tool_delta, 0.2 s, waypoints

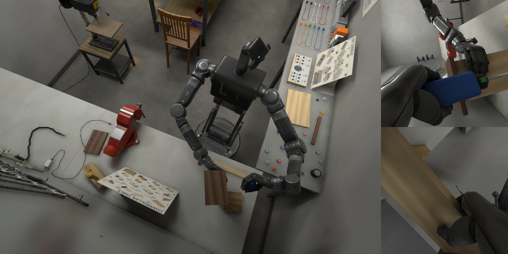R 160 1188 142, 3 -10 -99, 98 21 1, 8, tips 15 39 124, 20 64 125, 4 61 124, -12 58 120, -27 59 109. L 275 1047 116, -69 53 -49, 60 5 -80, 9, tips 14 -33 123, 21 -63 123, 4 -51 124, -12 -55 120, -28 -58 109. Base. Camera 1380, -1 91 41, 100 1 0

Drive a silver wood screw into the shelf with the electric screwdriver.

R504500498500501499492t500538477i500476490m500486493r500495499l500500500 L530498543500500500491t498488497i500508498m500500500r500501500l500500500
